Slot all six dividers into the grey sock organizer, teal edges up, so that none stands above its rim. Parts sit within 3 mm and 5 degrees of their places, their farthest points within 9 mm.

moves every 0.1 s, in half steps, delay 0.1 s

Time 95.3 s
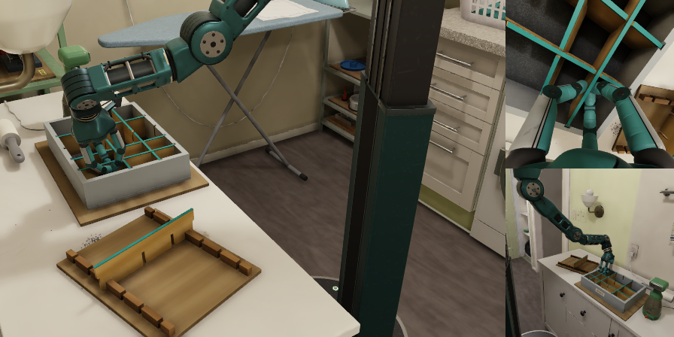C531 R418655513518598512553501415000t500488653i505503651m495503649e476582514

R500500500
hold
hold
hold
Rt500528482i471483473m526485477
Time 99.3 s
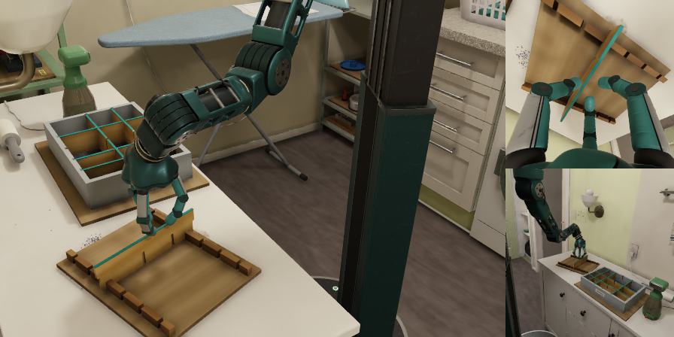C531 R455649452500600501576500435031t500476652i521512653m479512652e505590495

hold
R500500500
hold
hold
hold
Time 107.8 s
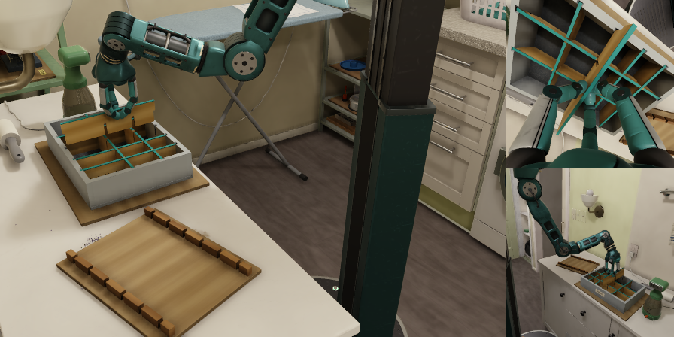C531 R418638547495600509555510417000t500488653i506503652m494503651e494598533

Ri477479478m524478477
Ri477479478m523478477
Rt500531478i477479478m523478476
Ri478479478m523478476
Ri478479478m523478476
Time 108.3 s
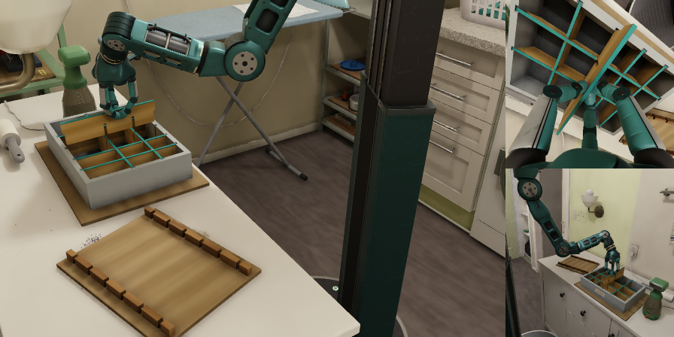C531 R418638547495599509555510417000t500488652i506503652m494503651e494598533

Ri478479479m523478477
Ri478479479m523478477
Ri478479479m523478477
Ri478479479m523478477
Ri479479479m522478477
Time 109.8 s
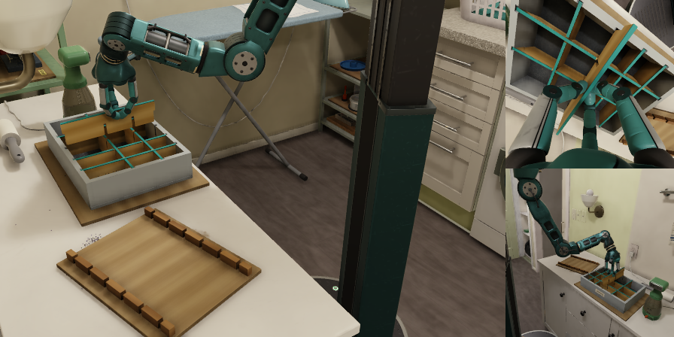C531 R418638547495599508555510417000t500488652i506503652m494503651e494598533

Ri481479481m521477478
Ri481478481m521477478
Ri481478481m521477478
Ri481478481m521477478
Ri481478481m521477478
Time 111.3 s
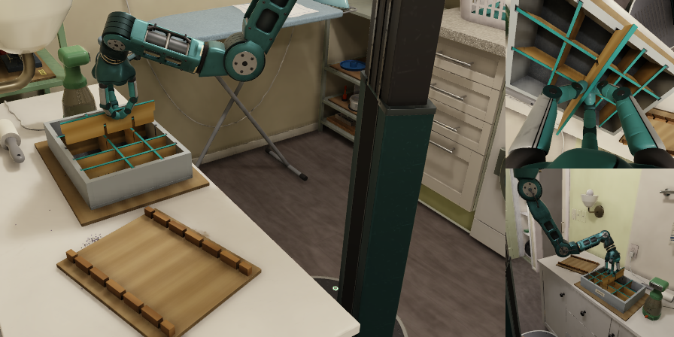C531 R418638547495599508555510417000t500488652i506503652m494503651e494598533

Ri483478482m519476479
Ri483478483m519476479
Ri483478483m519476479
Ri484478483m519476479
Ri484478483m519476479
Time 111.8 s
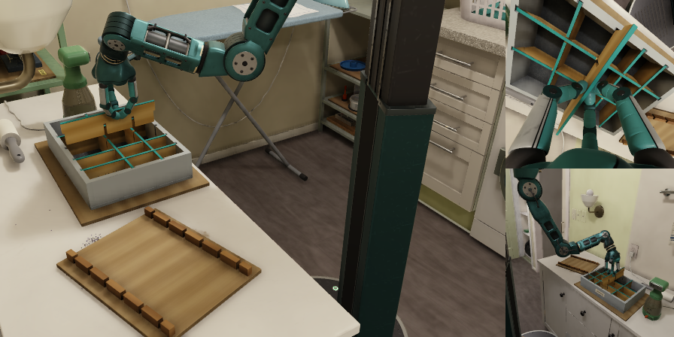C531 R418638547495599508555510417000t500488652i506503652m494503651e494598533

Ri484478483m519476479
Ri484477483m519476479
Ri484477483m519476479
Ri484477483m519476479
Ri484477483m519476479
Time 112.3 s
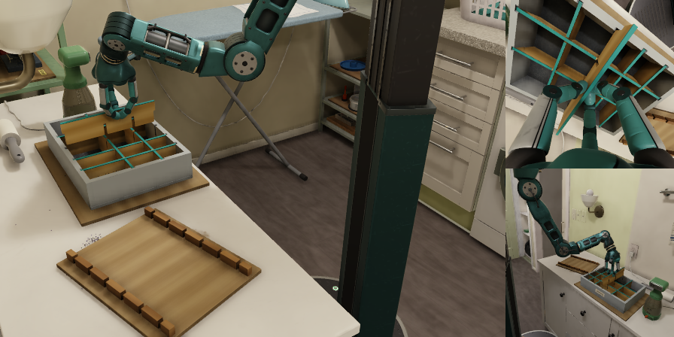C531 R418638547495599508555510417000t500488652i506503652m494503651e494598533

Ri484477483m519476479
Ri484477483m519476479
Ri484477483m519476480
Ri484477483m519476480
Ri484477483m519476480
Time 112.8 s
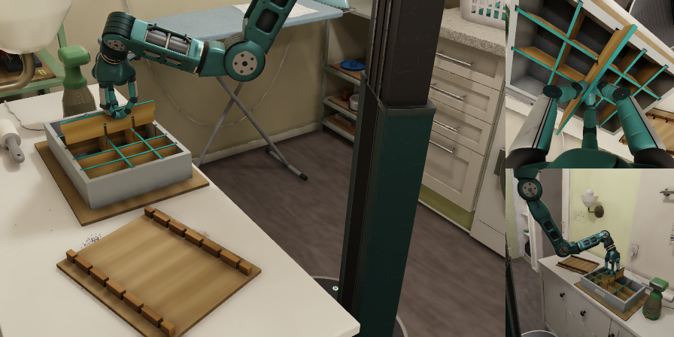C531 R418638547495599508555510417000t500488652i506503652m494503651e494598533

Ri484477483m519476480
Ri484477483m519476479
Ri484477483m519476479
Ri484477483m519476479
Ri484477483m519476479
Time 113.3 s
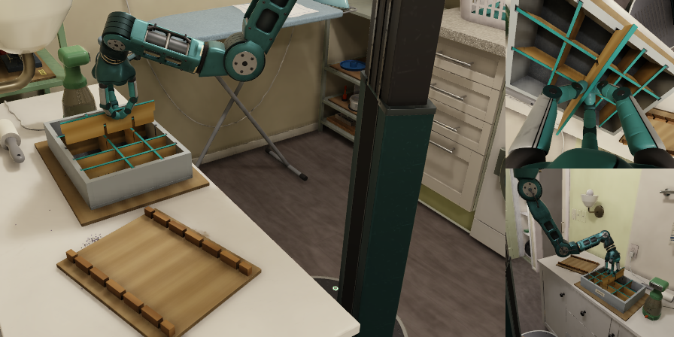C531 R418638547495599508555510417000t500488652i506503652m494503651e494598533

Rt499533476i484477483m519476479
Ri484477483m519476479
Ri484477483m519476479
Ri484477483m519476479
Ri484477483m519476479
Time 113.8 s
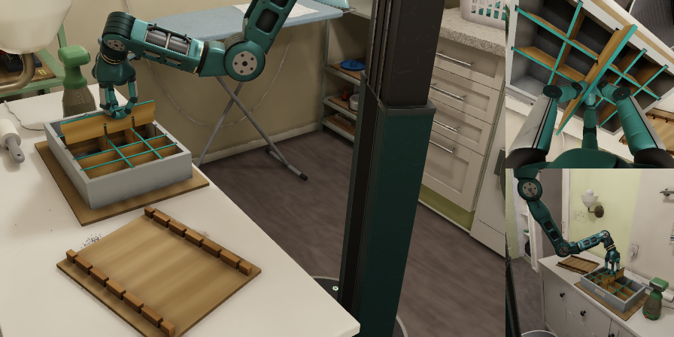C531 R418638547495599508555510417000t500488652i506503652m494503651e494598533

Rt499533476i484477483m519476479
Rt499533476i485477483m519476479
Rt499533476i485477483m519476479
Rt499533476i485477483m519476479
Rt499533476i484477483m519476479
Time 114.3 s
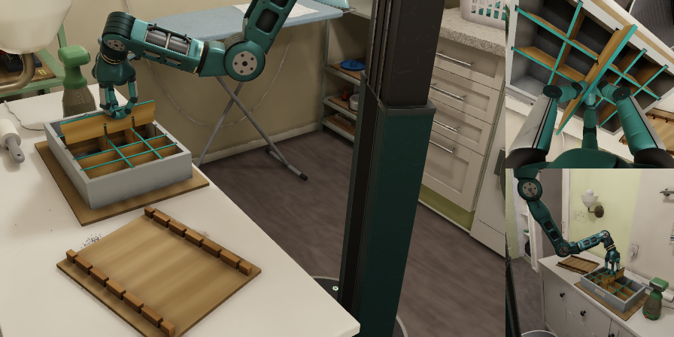C531 R418638547495599508555510417000t500488652i506503652m494503651e494598533

Rt499533476i485477483m519476479
Rt499533476i485477483m519476479
Rt499533476i485477483m519476479
Rt499533476i485477483m519476479
Rt499533476i485477483m519476479
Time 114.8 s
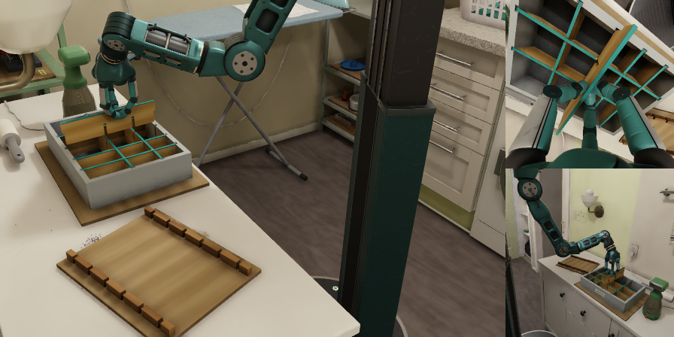C531 R418638547495599508555510417000t500488652i506503652m494503651e494598533

Rt499533476i485477483m519476480
Rt499533476i485477483m519476480
Rt499533476i485477483m519476480
R499502502t499533476i485477483m519476480
R499506502503500499500t499533476i485477484m519476480
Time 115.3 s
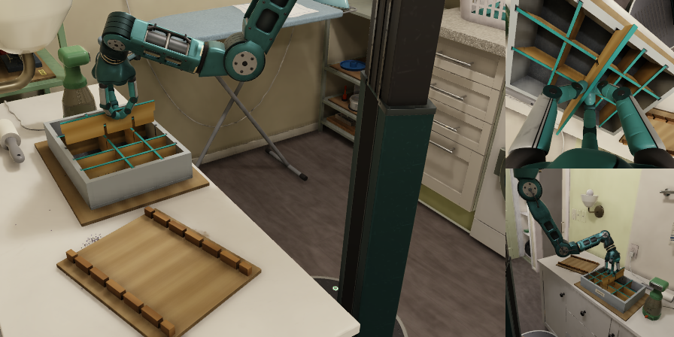C531 R418638547495599509555510417000t500488652i506503652m494503651e494598533

R499510502t499533476i485477484m519476480
R498510499t499533476i485477484m519476480
R498508499t499533476i485477484m519476480
R499506497t499533476i485477484m519476480
R498506499499500502500t499533476i485477484m519476480
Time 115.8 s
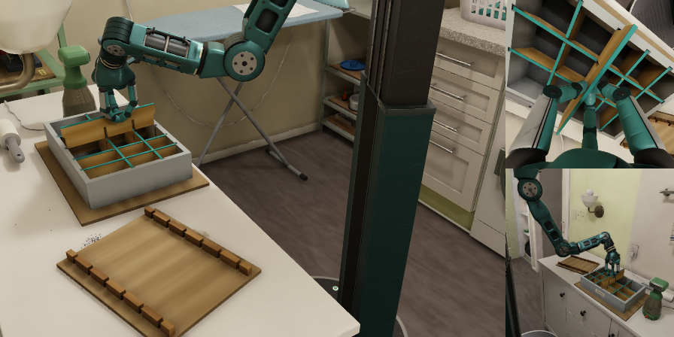C531 R418640547495599510555511417000t500488652i506503652m494503651e494598533

R502510501499500504500t499533476i485477484m519476480
R504520501t499533476i485477484m519476480
R502530501497500501500t499533476i485477484m519476480
R500530500t499533476i485477484m519476480
R500526500t499533476i485477484m519476480
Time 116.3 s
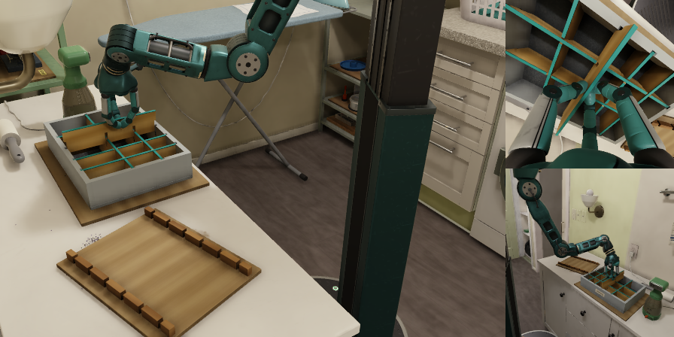C531 R418646547493599508554510417000t500488652i506503652m494503651e496599534

R500520500t499533476i485477484m519476480
R500514500t499533476i485477484m519476480
R500508500t499533476i485477484m519476480
R500506500t499533476i485477484m519476480
Rt499533476i485477484m519476480
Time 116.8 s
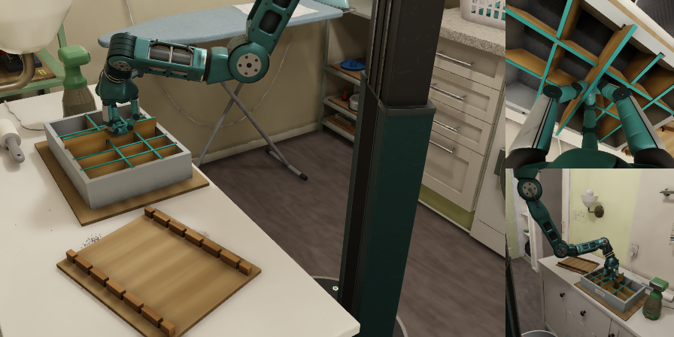C531 R418649547493599508554510417000t500488652i506503652m494503651e497599534

R500502500t499533476i485477484m519476480
Ri485477484m519476480
Ri485477484m519476480
Ri485477484m519476480
Ri485477484m519476480
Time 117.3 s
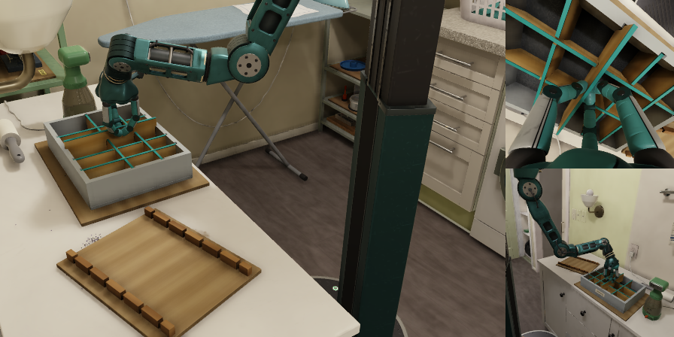C531 R418649547494599508554510417000t500488652i506503652m494503651e497599534

Ri485477484m519476480
Ri485477484m519476480
Ri485477484m519476480
Ri485477484m519476480
Rt499533475i485477484m519476480
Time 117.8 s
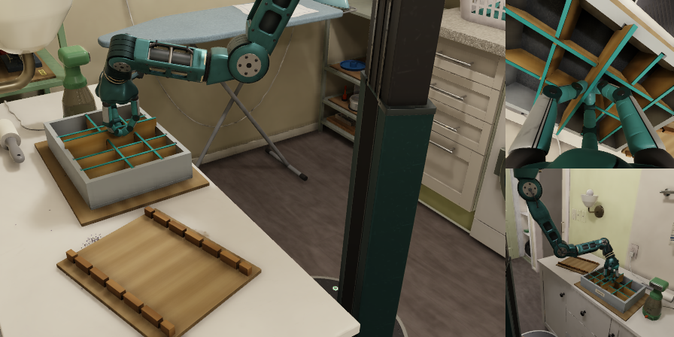C531 R418649547494599508554510417000t500488652i506503652m494503651e497599534

Rt499533475i485477484m519476480
Rt499533475i485477484m519476480
Ri485477484m519476480
Ri485477484m519476480
Ri485477484m519476480
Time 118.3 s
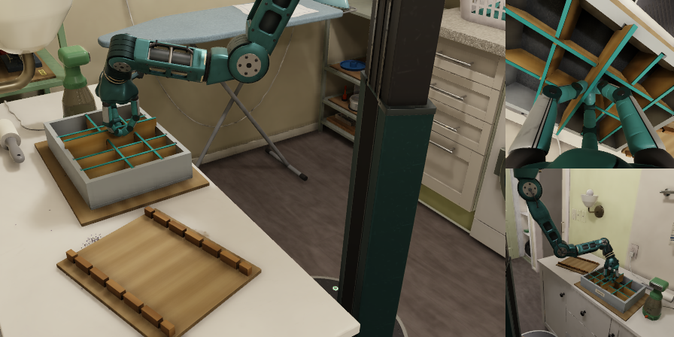C531 R418649547494599508554510417000t500488652i506503652m494503651e497599534

Ri485477484m519476480
Rt499533475i485477484m519476480
Rt499533475i485477484m519476480
Rt499533475i485477484m519476480
Rt499533475i485477484m519476480
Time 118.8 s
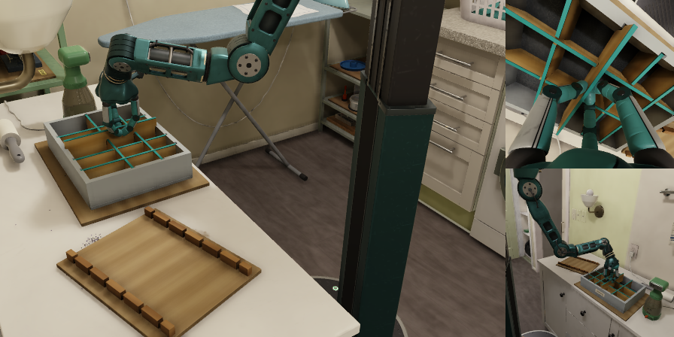C531 R418649547494599508554510417000t500488652i506503652m494503651e497599534

Rt499533475i485477484m519476480
Rt499533475i485477484m519476480
Rt499533475i485477484m519476480
Rt499533475i485477484m519476480
Rt499533475i485477484m519476480
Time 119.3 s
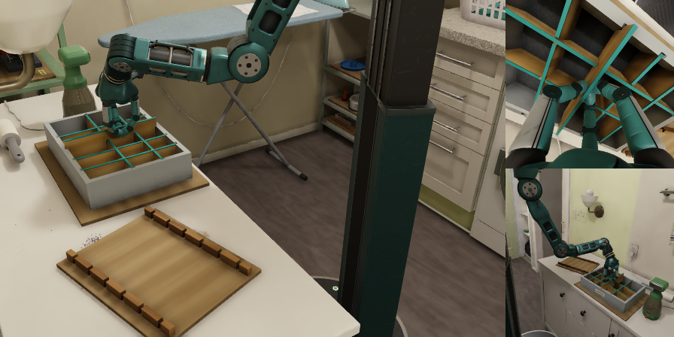C531 R418649547494599508554510417000t500488652i506503652m494503651e497599534

Rt499533475i485477484m519476480
Rt499533475i485477484m519476480
Rt499533475i485477484m519476480
Rt499533475i485477484m519476480
Rt499533475i485477484m519476480
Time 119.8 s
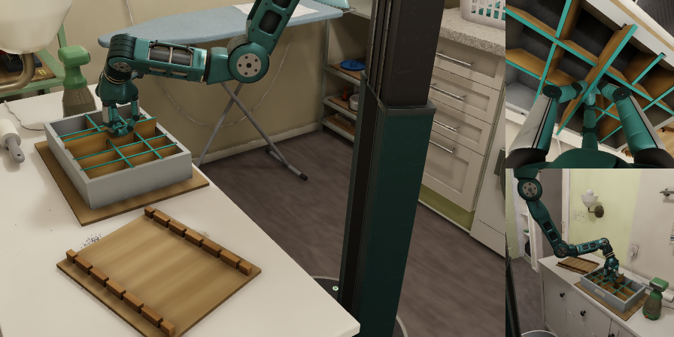C531 R418649547494599508554510417000t500488652i506503652m494503651e497599534

Rt499533475i485477484m519476480
Rt499533475i485477484m519476480
Rt499533475i485477484m519476480
Rt499533475i485477484m519476480
Rt499534475i486477484m519476480
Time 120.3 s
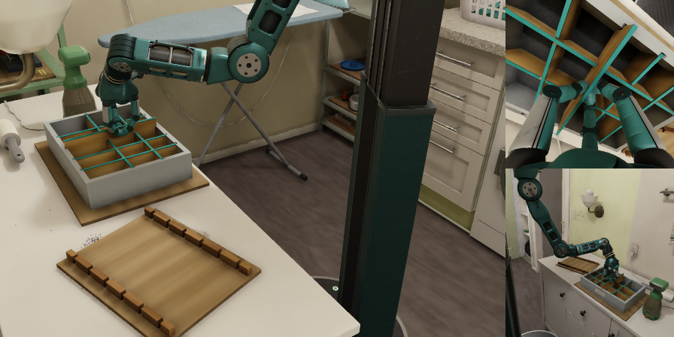C531 R418649547494599508554510417000t500488652i506503652m494503651e497599534

Rt499534475i486477484m519476480
Rt499534475i486477484m519476480
R500500500t499534475i486477484m519476480
Rt499534475i486477484m519476480
Rt499534475i486477484m519476480
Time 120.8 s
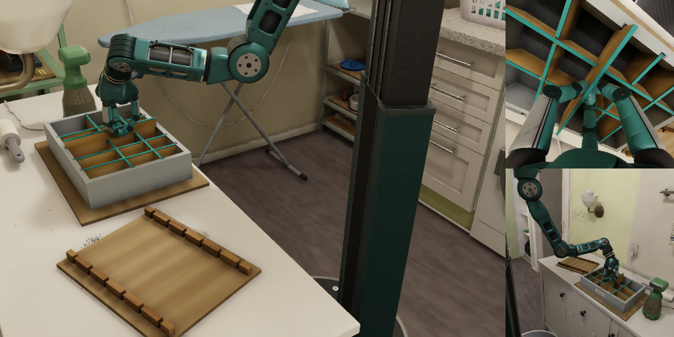C531 R418649547494599508554510417000t500488652i506503652m494503651e497599534

Rt499534475i486477484m519476480
Rt499534475i486477484m519476480
Rt499534475i486477484m519476480
Rt499534475i486477484m519476480
Rt499534475i486477484m519476480
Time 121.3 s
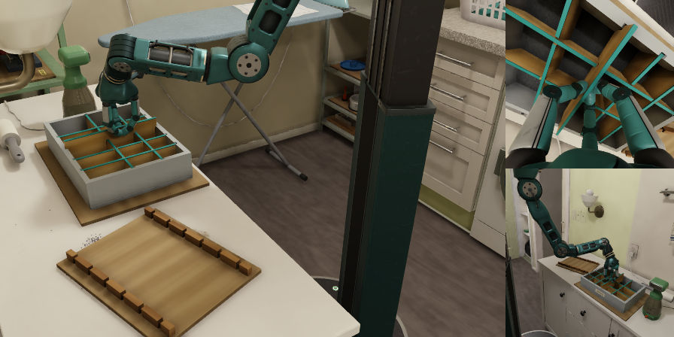C531 R418649547494599508554510417000t500488652i506503652m494503651e497599534

Rt499534475i486477484m519476480
Rt499534475i486477484m519476480
Rt499534475i486477484m519476480
Rt499534475i486477484m519476480
Rt499534475i486477484m519476480
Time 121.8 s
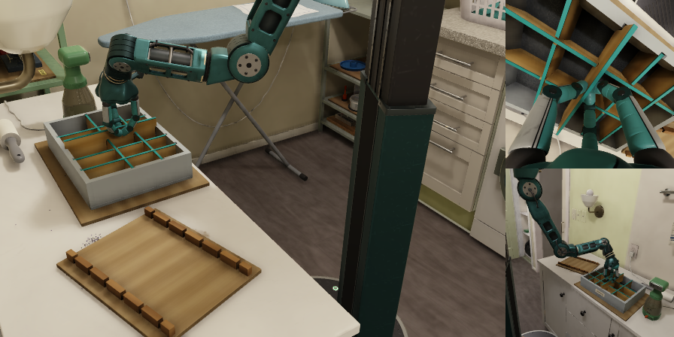C531 R418649547494599508554510417000t500488652i506503652m494503651e497599534

Rt499534475i486477484m519476480
Rt499534475i486477484m519476480
Rt499534475i486477484m519476480
Rt499534475i486477484m519476480
Rt499534475i486477484m519476480
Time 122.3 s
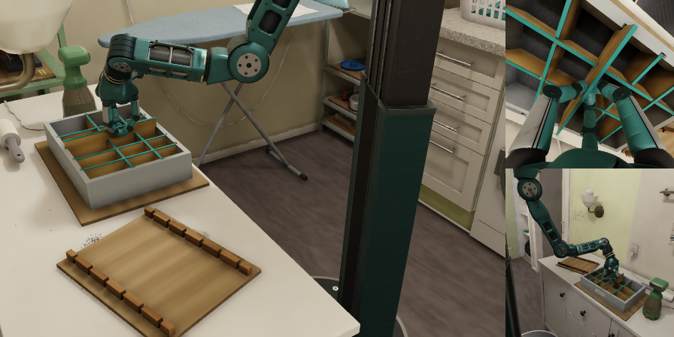C531 R418649547494599508554510417000t500488652i506503652m494503651e497599534

Rt499534475i486477484m519476480
Rt499534474i486477484m519476480
Rt499534474i486477484m519476480
Rt499534474i486477484m519476480
Rt499534474i486477484m519476480
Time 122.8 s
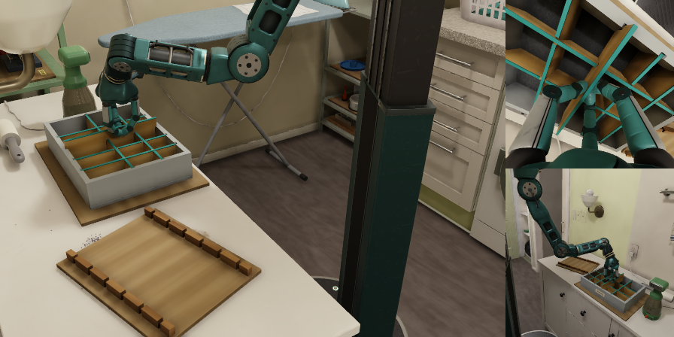C531 R418649547494599508554510417000t500488652i506503652m494503651e497599534

Rt499534474i486477484m519476480
Rt499534474i486477484m519476480
Rt499534474i486477484m519476480
Rt499534474i486477484m519476480
Rt499534474i486477484m519476480
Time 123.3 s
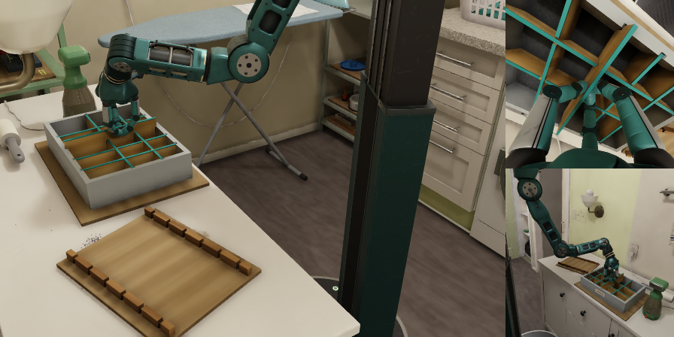C531 R418649547494599508554510417000t500488652i506503652m494503651e497599534

Rt499534474i486477484m519476480
Rt499534474i486477484m519476480
Rt499534474i486477484m519476480
Rt499534474i486477484m519476480
Rt499534474i486477484m519476480
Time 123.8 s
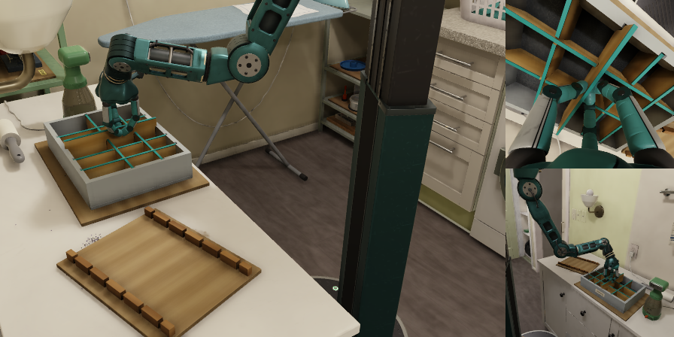C531 R418649547494599508554510417000t500488652i506503652m494503651e497599534

Rt499534474i486477484m519476480
Rt499534474i486477484m519476480
R499500502498500499500t499534474i486477484m519476480
R499502502494500498500t499534474i486477484m519476480
R499508502491500495500t499534474i486477484m519476480
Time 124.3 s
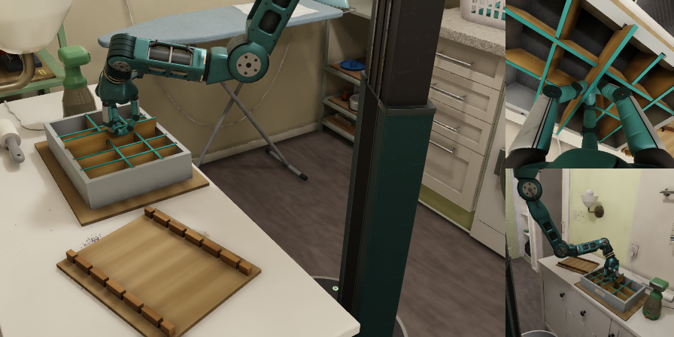C531 R418649547494600506555508417000t500488652i506503652m494503651e496599534

R499514504491500495500t499534474i486477484m519476480
R499520504493500496500t499534474i486477484m519476480
R499524502495500496500t499534474i486477484m519476480
R500524500t499534474i486477484m519476480
R500520500t499534474i486477484m519476480
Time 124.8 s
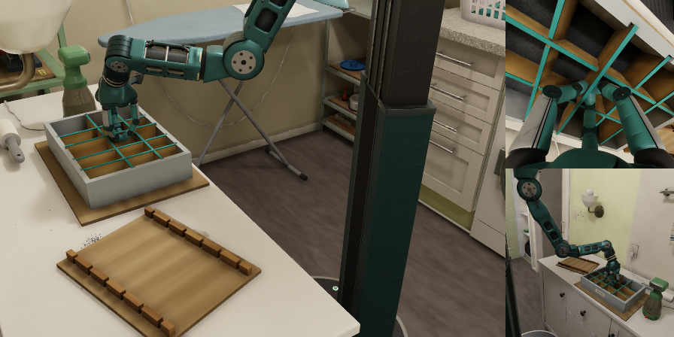C531 R418654547498600500555501416000t500488652i506503652m494503651e494598535

R500516500t499534474i486477484m519476480
R500514500t499534475i486477485m519476480
R500516500t499534475i486477485m519476480
Rt499534475i486477485m519476480
R502512501t499534475i486477485m519476480
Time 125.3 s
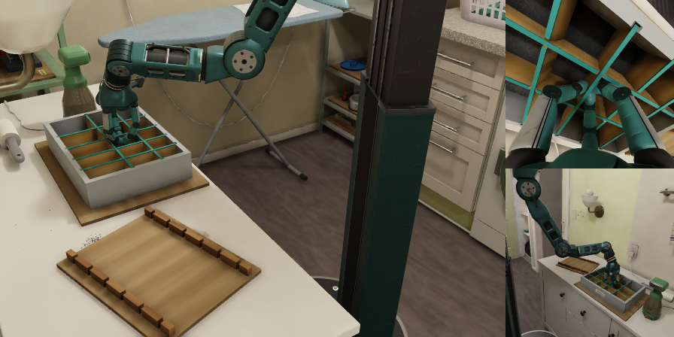C531 R417655547497600500555502416000t500488652i506503652m494503651e494598535

R502506501t499534475i486477485m519476480
R502502501t499534475i486477485m519476480
Rt499534475i486477485m519476480
Rt499534475i486477485m519476480
Rt499534475i486477485m519476480
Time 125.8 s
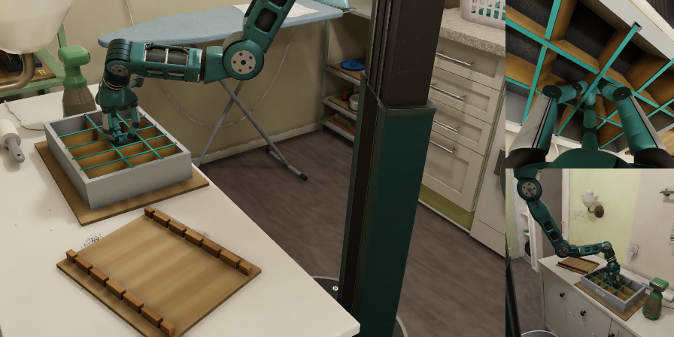C531 R417655547498600500555501416000t500488652i506503652m494503651e494598535

Rt499534475i486477485m519476480
Rt499534475i486477485m519476480
Rt499534475i486477485m519476480
Rt499534475i486477485m519476480
Rt499534475i486477485m519476480
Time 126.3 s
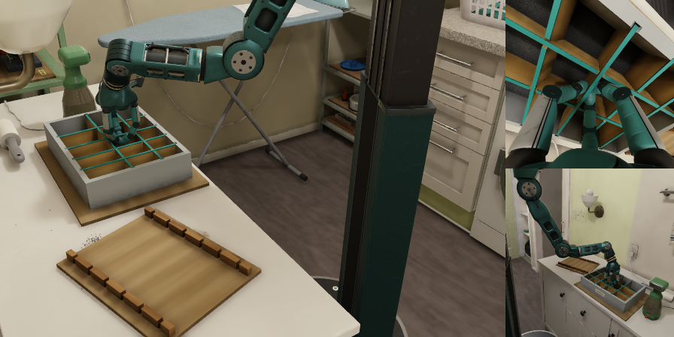C531 R418655547498600500555501416000t500488652i506503652m494503651e494598535

Rt499534475i486477485m519476480
Rt499534475i486477485m519476480
Rt499534475i486477485m519476480
Rt499534475i486477485m519476480
Rt499534475i486477485m519476480
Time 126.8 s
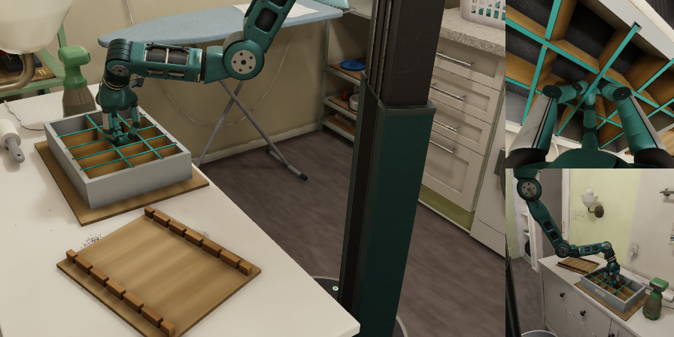C531 R418655547498600500555501416000t500488652i506503652m494503651e494598535

Rt499534475i486477485m519476480
Rt499534475i486477485m519476480
Rt499534475i486477485m519476480
Rt499534475i486477485m519476480
Rt499534475i486477485m519476480
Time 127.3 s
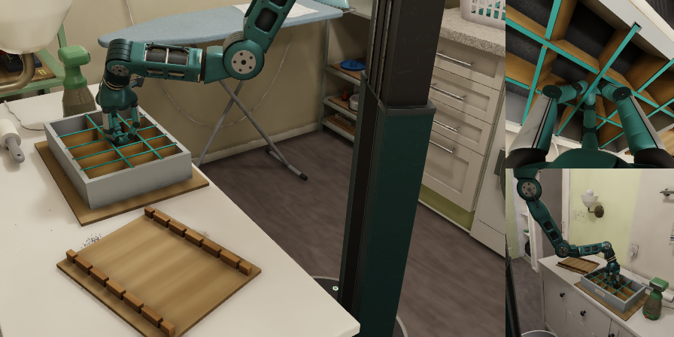C531 R418655547498600500555501416000t500488652i506503652m494503651e494598535

Rt499534475i486477485m519476480
Rt499534475i486477485m519476480
Rt499534475i486477485m519476480
Rt499534475i486477485m519476480
Rt499534475i486477485m519476480
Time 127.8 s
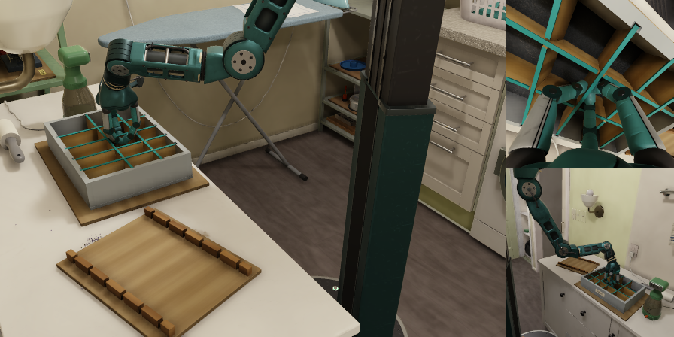C531 R418655547498600500555501416000t500488652i506503652m494503651e494598535

Rt499534475i486477485m519476480
Rt499534475i486477485m519476480
Rt499534475i486477485m519476480
Rt499534475i486477485m519476480
Rt499534475i486477485m519476480
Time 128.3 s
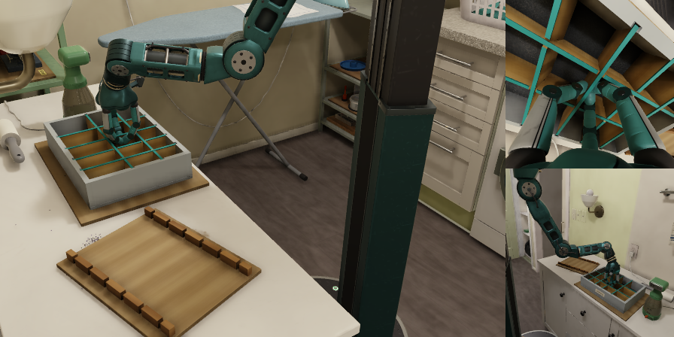C531 R418655547498600500555501416000t500488652i506503652m494503651e494598535

Rt499534475i486477485m519476480
Rt499534475i486477485m519476480
Rt499534475i486477485m519476480
Rt499534475i486477485m519476480
Rt499534475i486477485m519476480
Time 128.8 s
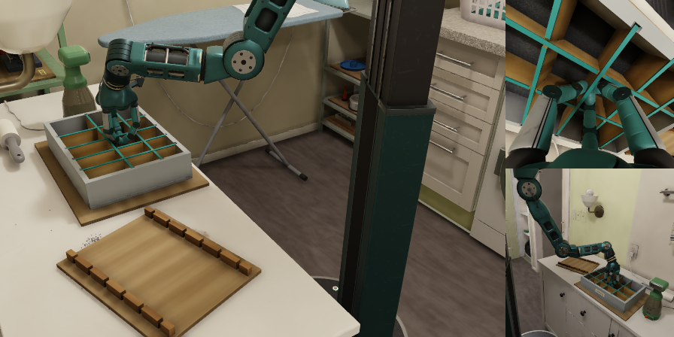C531 R418655547498600500555501416000t500488652i506503652m494503651e494598535

Rt499534475i486477485m519476480
Rt499534475i486477485m519476480
Rt499534475i486477485m519476480
Rt499534475i486477485m519476480
Rt499534475i486477485m519476480
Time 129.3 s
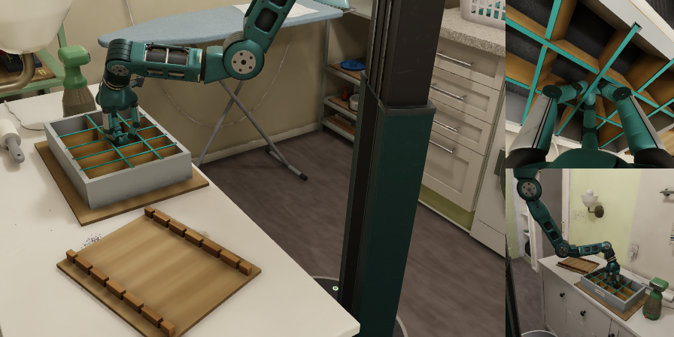C531 R418655547498600500555501416000t500488652i506503652m494503651e494598535

Rt499534475i486477485m519476480
Rt499534475i486477485m519476480
Rt499534475i486477485m519476480
Rt499534475i486477485m519476480
Rt499534475i486477485m519476480
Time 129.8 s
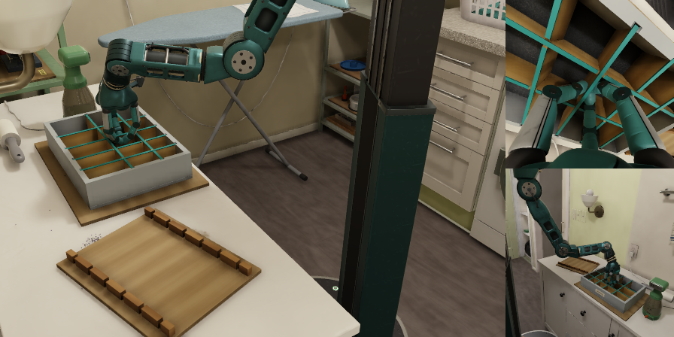C531 R418655547498600500555501416000t500488652i506503652m494503651e494598535

Rt499534475i486477485m519476480
Rt499534475i486477485m519476480
Rt499534475i486477485m519476480
Rt499534475i486477485m519476480
Rt499534475i486477485m519476480
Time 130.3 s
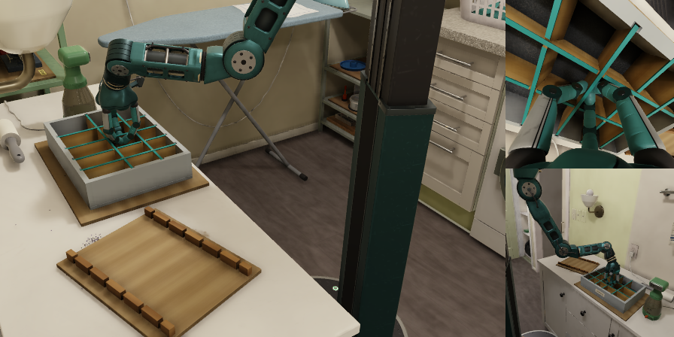C531 R418655547498600500555501416000t500488652i506503652m494503651e494598535

Rt499534475i486477485m519476480
Rt499534475i486477485m519476480
Rt499534475i486477485m519476480
Rt499534475i486477485m519476480
Rt499534475i486477485m519476480
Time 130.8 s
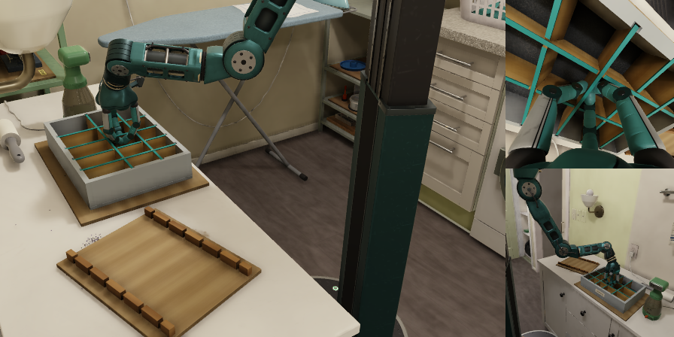C531 R418655547498600500555501416000t500488652i506503652m494503651e494598535

Rt499534475i486477485m519476480
Rt499534475i486477485m519476480
Rt499534475i486477485m519476480
Rt499534475i486477485m519476480
Rt499534475i486477485m519476480
